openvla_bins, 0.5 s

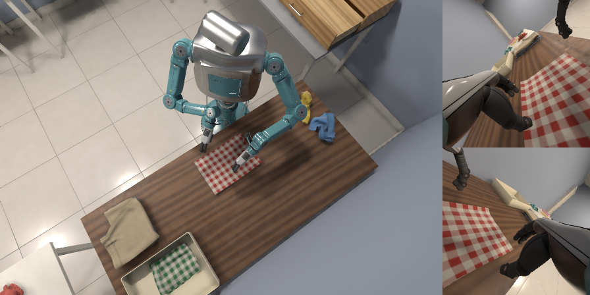R -85 -10 1444, -5 50 87, -44 77 -47, 62, tips 16 8 124, 21 85 126, 5 86 125. L 101 102 1414, -16 44 88, 65 -63 43, 63, tips 15 -8 124, 21 -86 126, 4 -85 125. Base. Camera 1487, 0 -29 -96

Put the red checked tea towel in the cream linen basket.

174 136 135 157 152 178 167 128 128 128 128 128 128 128 128 128 127 152 131 146 162 156 167 128 128 128 128 128 128 128 128 128 128 128 128
